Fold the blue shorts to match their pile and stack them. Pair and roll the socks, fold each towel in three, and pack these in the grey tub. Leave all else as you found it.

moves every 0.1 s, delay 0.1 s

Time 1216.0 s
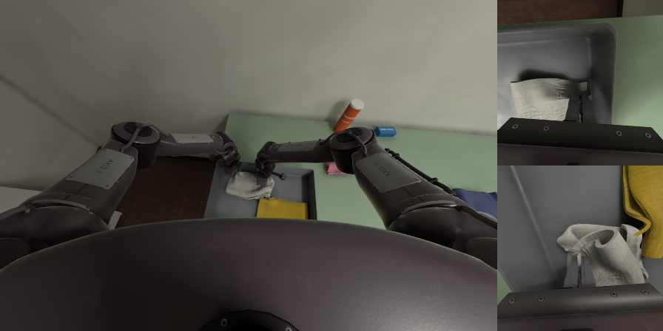C562 R517706335503600508471509405003e561583303 L481700347506599512528486595002e432580305 E500562

R497503498
hold
hold
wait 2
R500498495500499502500 L500495498499500499500
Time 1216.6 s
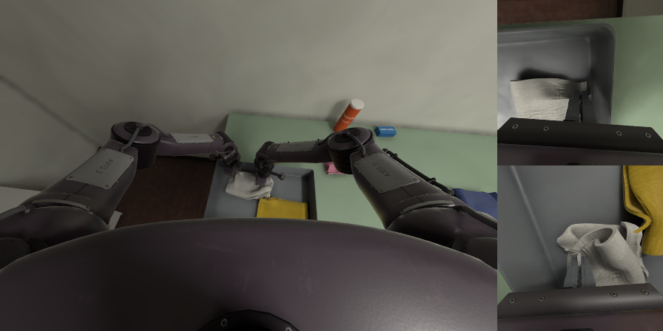C562 R516706336503600508471509405003e560583303 L481700347506599512528486595002e432580305 E500562

R502492493500499503500 L500491497498500498500
R506485491500500503500 L500487496497500498500
R508479490500500504500 L500484494496500498500e496489504
R508476491500500504500 L501481494496501498500
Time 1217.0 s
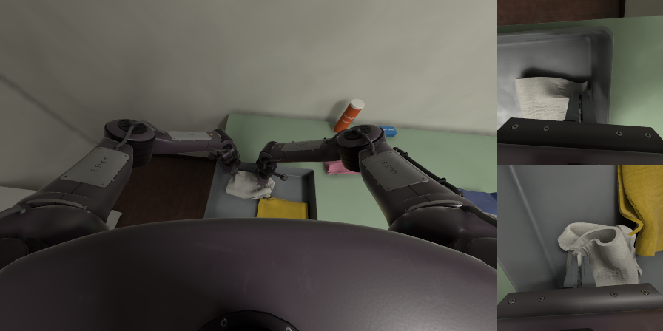C562 R518701332499600508472508404003e570579303 L481696346509599509528489595002e429576306 E500562

R507475493500500504500 L500480495496501499500
R506475495499500503500 L500479497497500499500
R506476497498500502500e513483502 L500479498497500499500
R506476498 L500478499497500500500
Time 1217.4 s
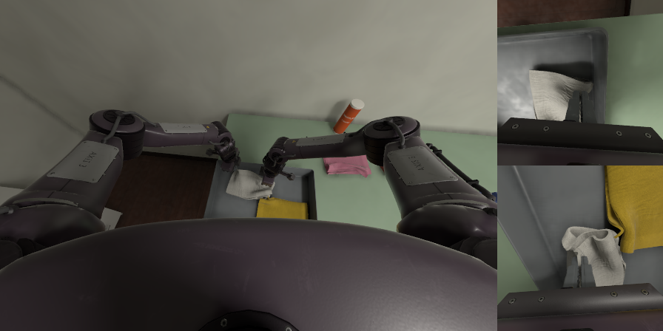C562 R521691330494600507471505404003e579572304 L481687345511599504529493596002e425571307 E500562

R506476499499500502500 L500476500497500500500
R506475499498499502500 L500474500
R506475499 L500473499498500500500
R504475499499500501500 L501472499497500500500
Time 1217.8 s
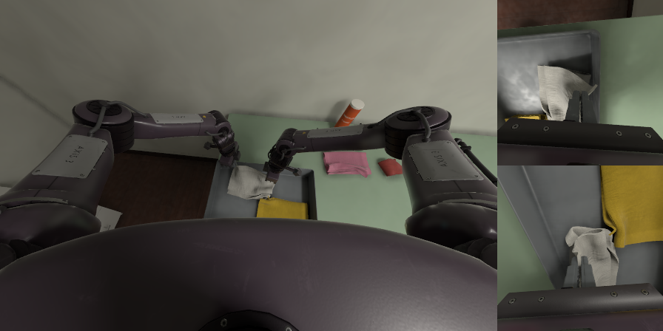C562 R524680330491599505472502404003e586565303 L481676345511599500529497596002e422565308 E500562

R505476499499500501500 L500472500
R504476500499500501500 L500474500498500501500
R504475501499500501500e507485500 L500474501e502485503
R504476501 L501474501e501484503
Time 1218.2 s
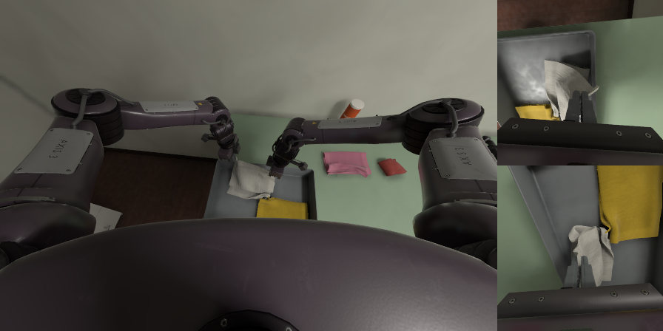C562 R525669330490599504472501404003e591559302 L481665345511599497529500596002e421559309 E500562

R504476502 L500475502
R504476502 L501475503
R504476505 L501476504
R504477507 L501476507
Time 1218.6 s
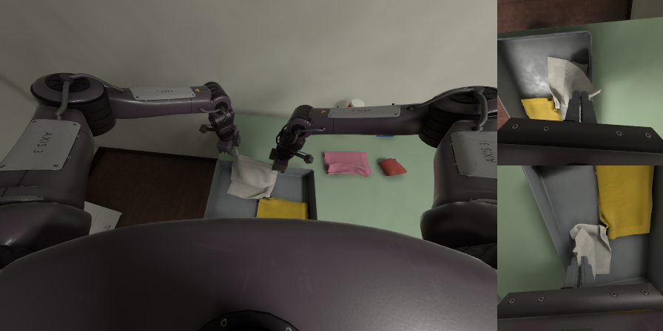C562 R527658332489599504472500404003e594553301 L482653347511599497529500596002e420553309 E500562

R504477509 L501476508
R504477510 L502476510
R504477510 L503477510
R504477512 L503477511
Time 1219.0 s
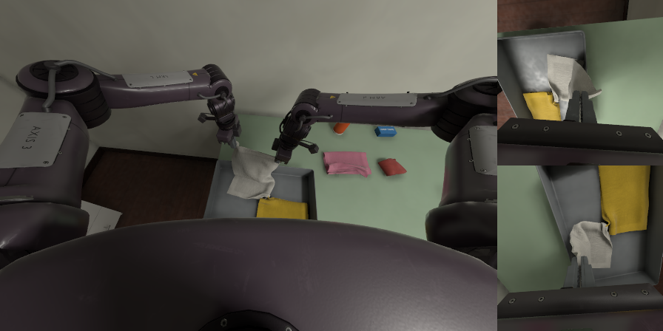C562 R529648336489599503472500404003e595549300 L483643351511599497529500596002e421548310 E500562

R504478512e497486502 L503477511
R503482510 L502482509
R501487506 L501488506
R500494502 L500494502
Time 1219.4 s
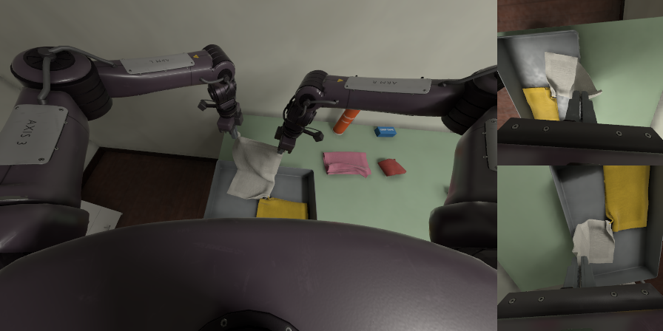C562 R530641342489599503472500404003e595544300 L485635356510599497529500596002e424544311 E500562

hold
hold
hold
hold
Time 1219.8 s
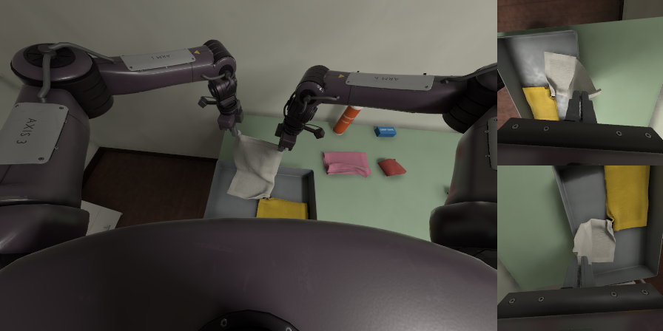C562 R530640342489599503472500404003e595544300 L485634356510599497529500596002e425544311 E500562

R500499499
hold
hold
hold
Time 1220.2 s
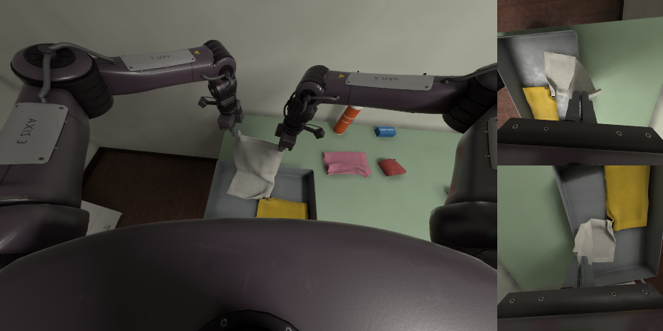C562 R530640342489599503472500404003e595544300 L485634356510599497529500596002e424544311 E500562

hold
hold
hold
hold
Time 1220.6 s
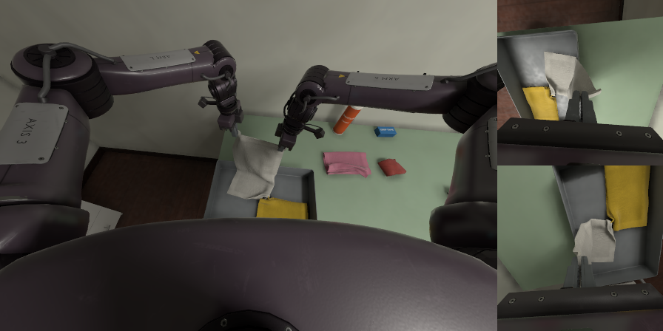C562 R530640342489599503472500404003e595544300 L485635356510599497529500596002e424544311 E500562

hold
hold
hold
R500502500 L499500499
R501504503 L500501499
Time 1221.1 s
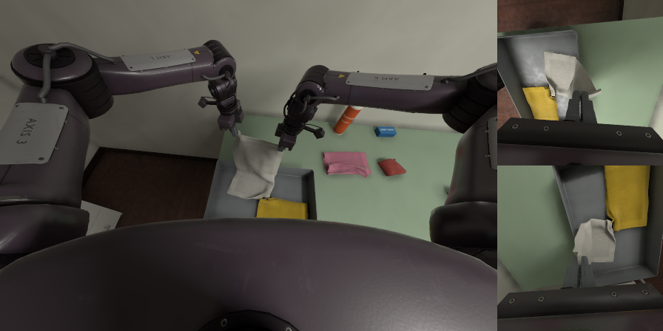C562 R530640343489599503472500404003e594544300 L485635357510599497529500596002e425544311 E500562

R502506506501500499500 L500502499
R502508507502501499500 L500502500
R502509507 L500502500
R502509508502500500500 L501502499
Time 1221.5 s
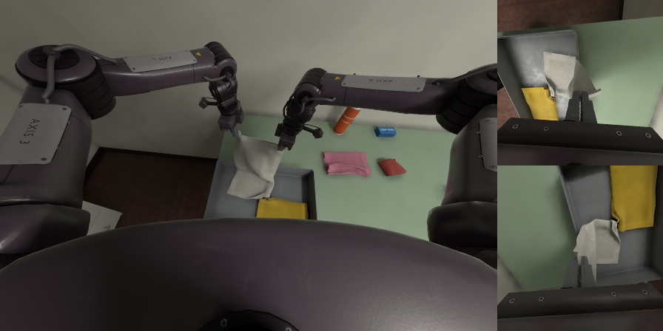C562 R531644346490599505471502404003e593546301 L485636357510599497529500596002e425545311 E500562

R502508508502500499500 L501503499
R502508507502500499500 L501503499
R501506506 L500502499
R500504503
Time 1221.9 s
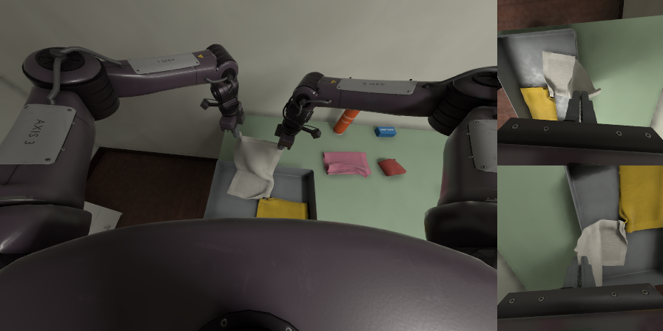C562 R532647350491599507472505404003e591548302 L486637357510599497529500596002e426546311 E500562

R500501501
R500500499
hold
hold
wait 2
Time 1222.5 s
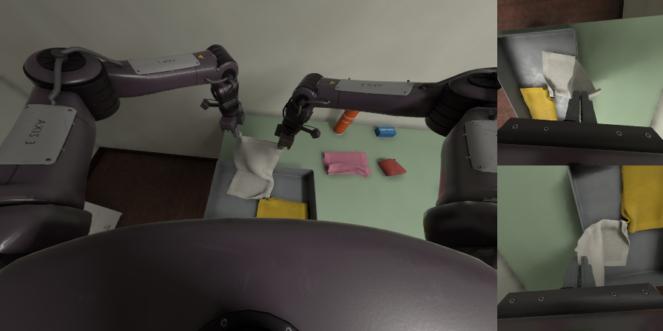C562 R532648350491599507472505404003e591548302 L486637357510599497529500596002e426546311 E500562

hold
R499499498 L498499498
hold
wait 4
R500496495500501500500 L500499498500501500500
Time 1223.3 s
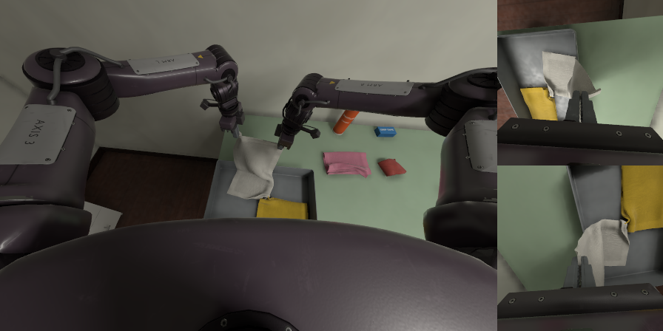C562 R532648350491599507472505404003e591548302 L486637357510599497529500596002e426546311 E500562

R499493491500502500500 L500498498
R498491487499503500500 L500496496500502500500
R497489484499503500500 L500495494500503500500
R497489483499503500500 L499496493500503500500
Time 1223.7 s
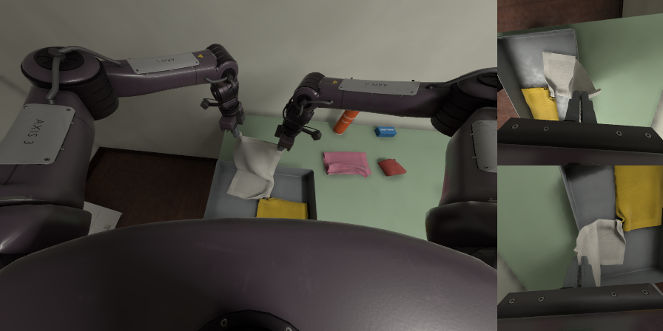C562 R531645345491599507468504405003e593547301 L486636356510599497532500595002e426545311 E500562

R497491483498503500500 L499497493500503500500
R497492483498503501500 L499498492500503500500
R497493483 L499498491
R497494483499502500500 L498498490500502501500
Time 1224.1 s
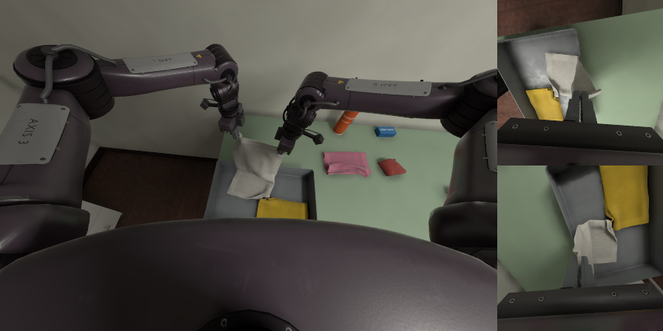C562 R530641338491599505464502407003e596546299 L486636353510599496535500594002e424545311 E500562

R497496482 L498498489
R496497482499501500500 L498499488
R496498483 L498500488
R496499483 L496501487
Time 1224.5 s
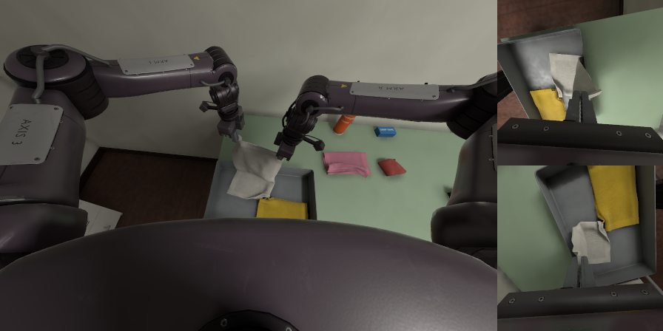C562 R529640331491599504463500407003e598547298 L485636349509600496536500593002e421545310 E500562

R495500483e500498500 L495501485
R493501482e496498502 L493501483e489499497
R492502483e496500502 L492501483e489498497
R494502487 L493502485499501500500e491500498
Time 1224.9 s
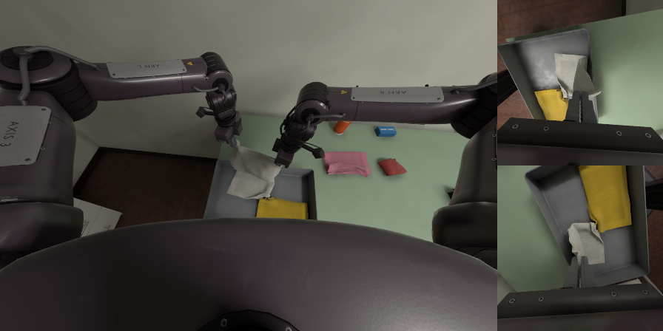C562 R526640324491599504463500407003e598545298 L483636343509600497536500593002e416544308 E500562

R496501491 L495502488499501500500e494502499
R498501495 Le498501500
L499500498
R500499499
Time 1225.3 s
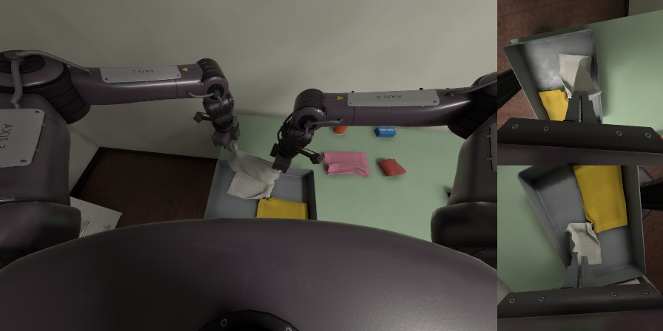C562 R525641322491599504463500407003e597546299 L482637340509599496537500593002e414545308 E500562

hold
hold
hold
hold
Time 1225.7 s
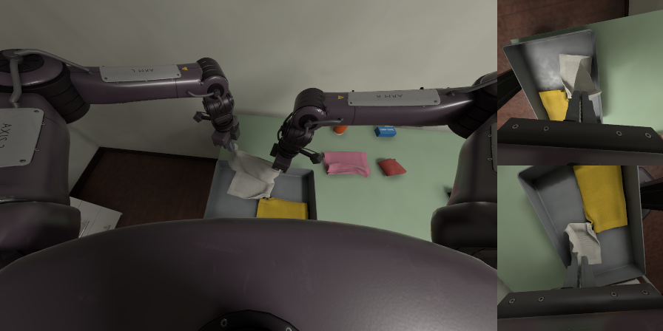C562 R525641322491599504463500407003e597546299 L482637340509599496537501593002e414544308 E500562

hold
hold
hold
hold
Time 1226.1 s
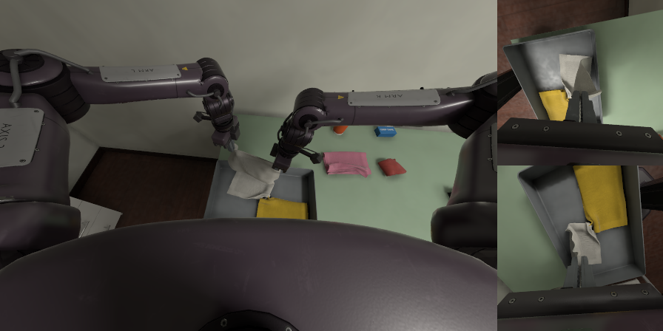C562 R525641322491599504463500407003e597546299 L482637340509599496537501593002e414544308 E500562

hold
hold
hold
hold
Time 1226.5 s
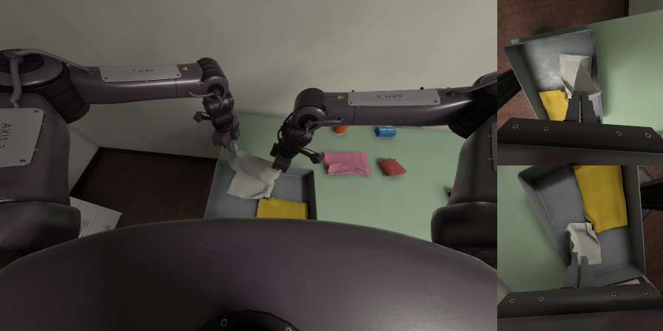C562 R525641322491599504463500407003e597546299 L482637340509599496537501593002e414544308 E500562

hold
hold
hold
hold
R499499495 L498500494
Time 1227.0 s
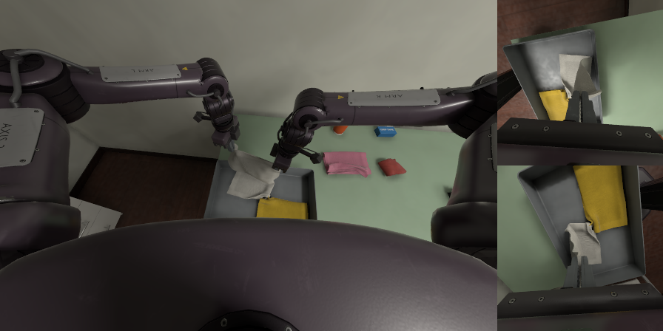C562 R525641322491599504463500407003e597546299 L482637340509599496537501593002e414544308 E500562

R498499491499500501500 L497500490499500500500
R496498486498500501500 L496501486498500501500
R495498484497500501500 L495502484498500501500
R495499483497500501500 L494503483498500501500
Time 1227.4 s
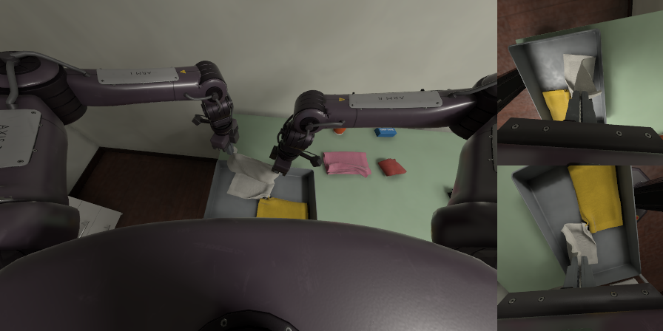C562 R524641318489599501463497407003e598547298 L480638335508599494537503593002e412545307 E500562

R495499483497500501500 L494503483497500501500
R495500483498500501500 L494503483497500501500e499496499
R495500484498500501500 L495504483497500501500e499490500
R495501484497500501500 L495504484e498493499
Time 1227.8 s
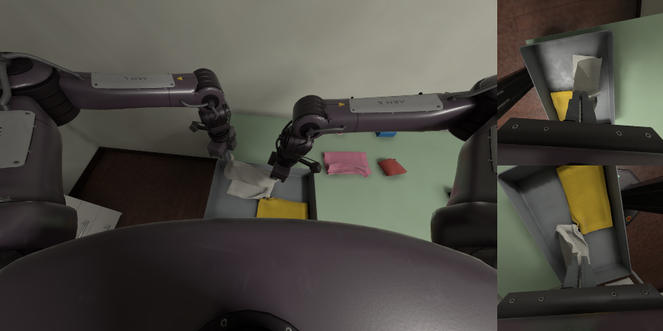C562 R522641311488599498463494407003e598548298 L478639328507599490537507593002e411543306 E500562

R495502484497500501500 L495504484498500501500e497501499
R495504483497500501500 L494505484497500501500e497505499
R494506484498500501500 L494506484497500501500e498505499
R494508484498500501500 L494507484497500501500e496504500
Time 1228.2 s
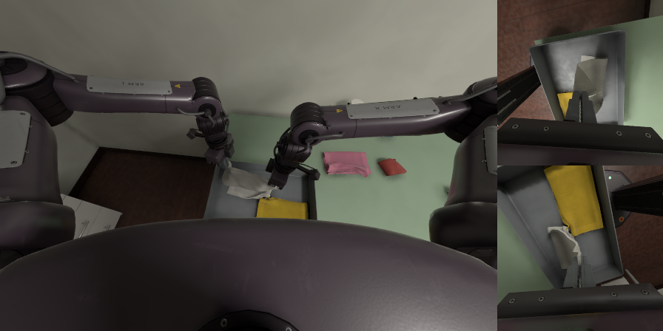C562 R519642304486599494463490408003e597549299 L476641322506599486536511593002e409544305 E500562

R495508485497500501500 L494507485
R496507488 L495506488498500501500
R497506491499500501500 L497504491
R498502495 L498501495
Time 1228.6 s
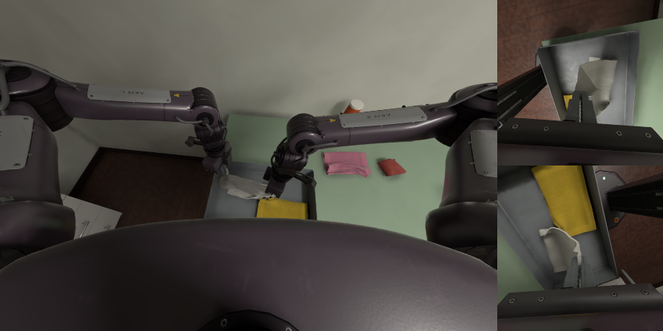C562 R518647300485599491464487408003e597553299 L474645317505599484536514592002e407547305 E500562

hold
hold
hold
hold
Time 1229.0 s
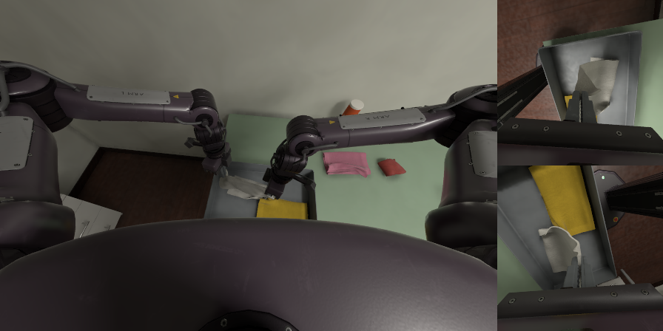C562 R517647299485598491464486408003e596553299 L474645316505599484536514592002e407547304 E500562

hold
hold
hold
hold
R502496504501500499500 L502497504501500500500
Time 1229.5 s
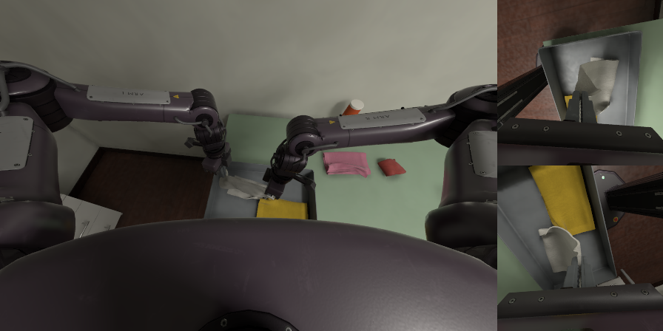C562 R517647299485598491464486408003e596553299 L474645317505599484536514592002e407547304 E500562

R504493509502500499500 L504493509503500499500
R506491514504500498500 L506490515504501498500
R508489518505500498500 L507489518505501498500
R508489520505500498500 L508489520505500499500
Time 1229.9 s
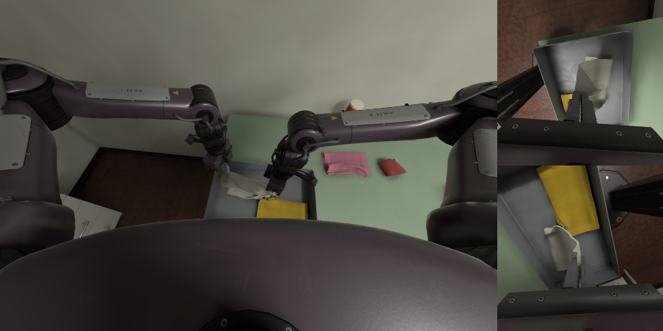C562 R519644304487599496464491407003e597550299 L476642322507599488537509592002e408545305 E500562

R508490520504500498500 L508490520505500499500
R508491520504501498500 L508491520504500498500
R508492520504501499500 L508492520503500498500
R508494520503500499500 L507494520502500499500
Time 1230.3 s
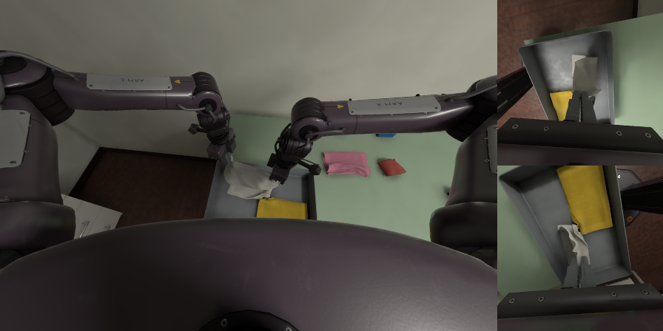C562 R523640314490599502463498407003e598547298 L479638331509599494537502593002e410543306 E500562

R508497520 L507496520502500500500
R508498520e499495501 L508498520e516497506
R508499520 L508499520e517496506
R508499520501500500500 L508499521
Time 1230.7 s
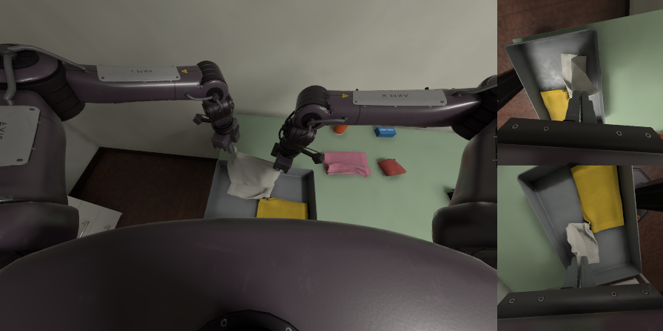C562 R526638323490599503463500407003e599545298 L483636340509599496537500593002e417541308 E500562

R508499520 L508499520
R507499520 L507499520
R507499519 L507499519
R506499515 L505499515
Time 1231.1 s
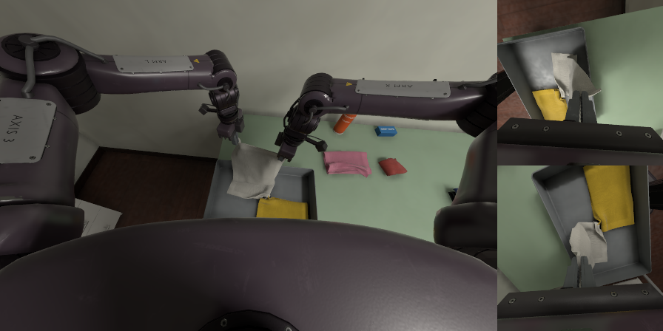C562 R530637332490599503463500407003e598544298 L486636350509599496537501593002e425541311 E500562

R504499510 L503500510
R501499504 L501499504
hold
L499499498
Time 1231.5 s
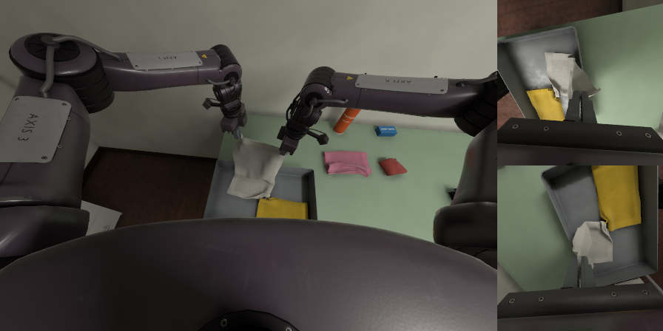C562 R531637336490599504463500407003e598544298 L488636354509599496537500593002e427541311 E500562

hold
hold
hold
hold
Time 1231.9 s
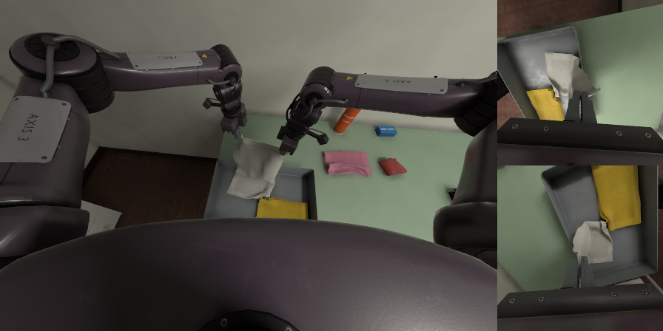C562 R531637336490599504463500407003e598544298 L488636354509599496537500593002e427541311 E500562

hold
hold
hold
hold
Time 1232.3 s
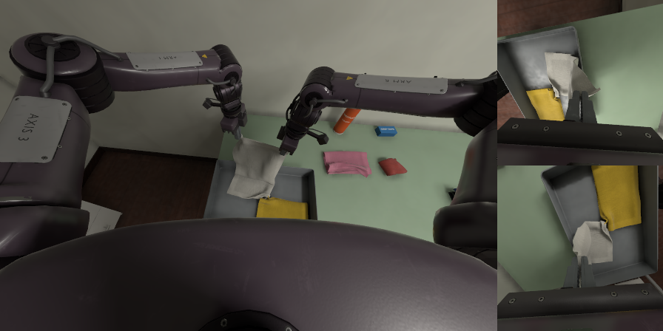C562 R531637336490599504463500407003e598544298 L488636354509599496537500593002e427541311 E500562

hold
hold
hold
hold
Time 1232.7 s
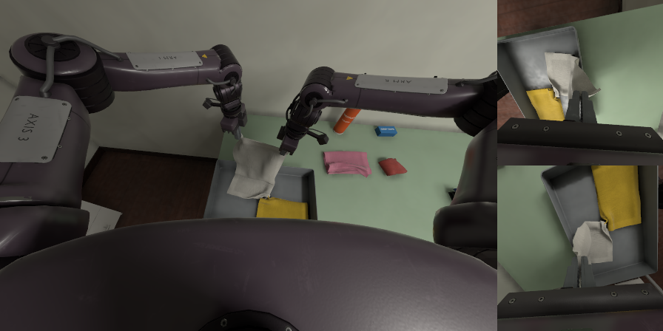C562 R531637336490599504463500407003e598544298 L488636354509599496537500593002e427541311 E500562

L499500498
R499502497 L498502497
R498504495 L497505495
R496506492e496499503 L495508492500500499500
R495507490e496500503 L494509489
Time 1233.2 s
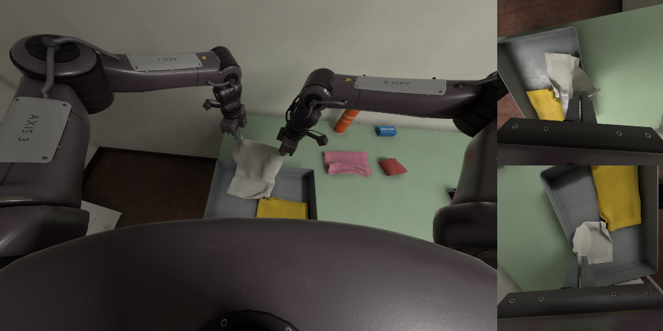C562 R531639335490599504463500407003e598544298 L487638353509599496537500593002e426542311 E500562

R494506488e497505502 L493509487
R495505486e498505501 L494508486
R495503486 L494505486
R495504486 L494505485
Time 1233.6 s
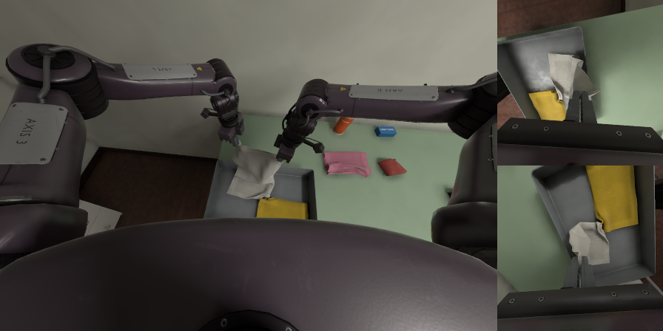C562 R529642330490599504463500407003e598546298 L485642348510599496537500593002e421545310 E500562

R495504484 L494505485
R495504485 L494505485
R495505486 L494506486
R495506487 L495508487
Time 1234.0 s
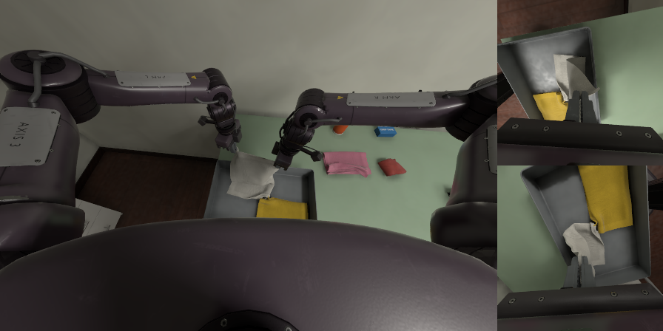C562 R526645325490599504463500407003e598548299 L483645342510599496537500593002e417546309 E500562

R495507487 L495508487
R495507487 L495508487
R495508487 L495509488
R495509487 L495509488
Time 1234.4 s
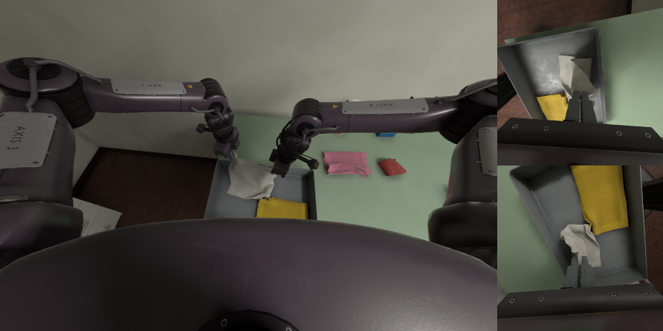C562 R524648319490599504463500407003e597551299 L481649337510599496537500593002e414548308 E500562

R496510488 L495509488
R496510488 L495510488
R496510489 L495510488
R496511489 L496510489
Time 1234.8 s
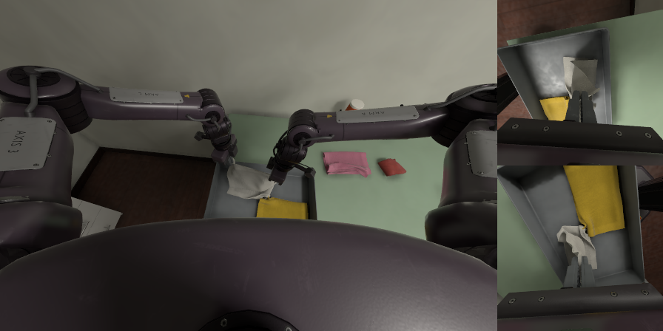C562 R522653315490599504463500407003e595554300 L479653332510599496537500593002e411551306 E500562

R497509491 L497509491
R498506493 L498506494
L499502497
hold
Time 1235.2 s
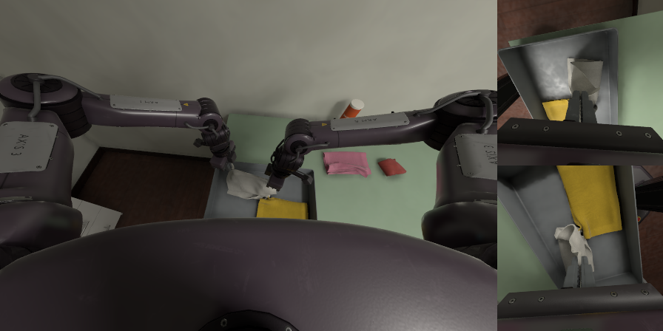C562 R521656312490599504463500407003e595556300 L478657329510599496537500593002e411553306 E500562

hold
hold
L499499499
hold
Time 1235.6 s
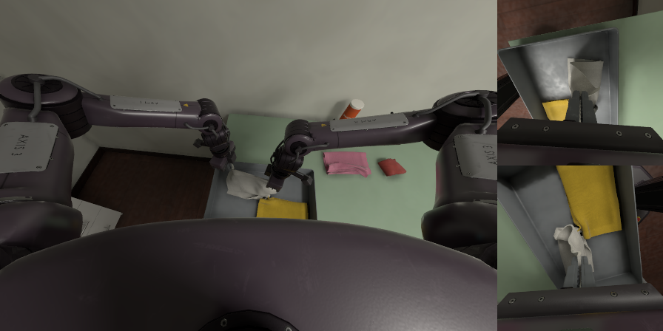C562 R521656312490599504463500407003e595556300 L478657329510599496537500593002e410553306 E500562

hold
hold
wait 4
R499502496 L499501496
R498504492500500500500 L498503493
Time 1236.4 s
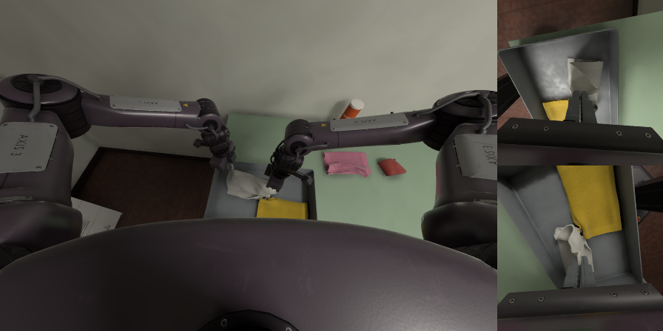C562 R521657311490599504463500407003e594557300 L478657328510599496537500593002e410553306 E500562

R497505489499500500500 L496506490499500501500
R496506487498500501500e496502502 L495507488498500501500
R496507487 L495508487
R496507487499500501500 L495508487499500501500
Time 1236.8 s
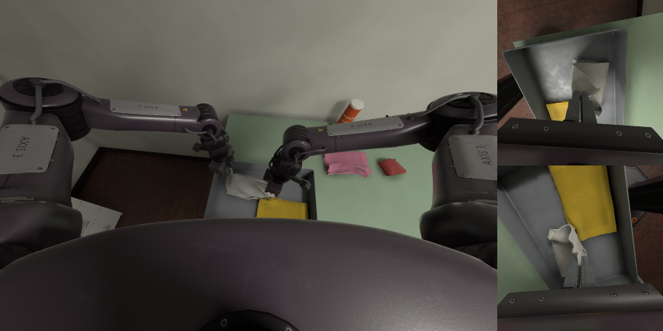C562 R520659307489599502463498407003e593558301 L476660324509599494537502593002e409554305 E500562

R496507486498500500500 L496507487498500501500e502501501
R496506486498500500500 L496507487498500501500
R496507487498500501500 L496507488499500501500
R496507487 L495508488498500501500
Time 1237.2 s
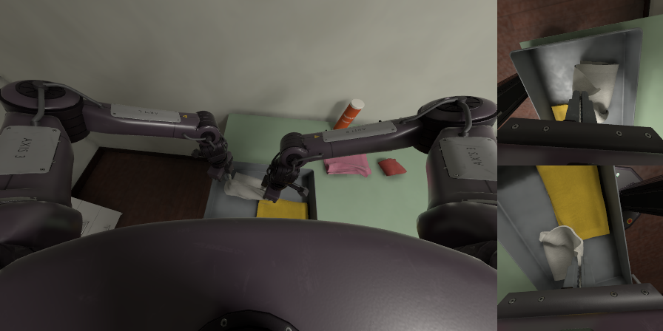C562 R518662301489599499463494407003e592561301 L474664319508599492537505593002e409555305 E500562

R496507487499500501500 L495508487498500501500
R496507486498500501500 L495507487
R497505489 L496505490499500501500
R498503492 L497504494
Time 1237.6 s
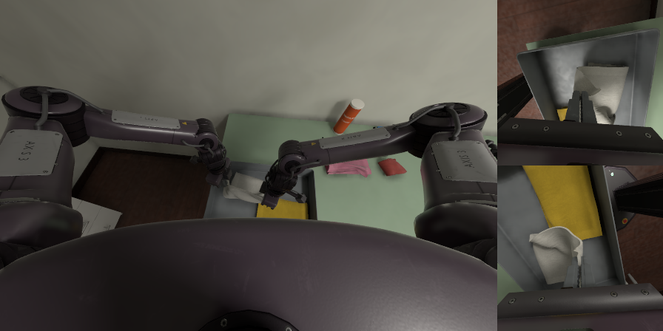C562 R516665296487599497463492407003e591564301 L472667314507599489537507593002e408557304 E500562

L499502496
R500500498
hold
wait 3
R499504499 L498503499
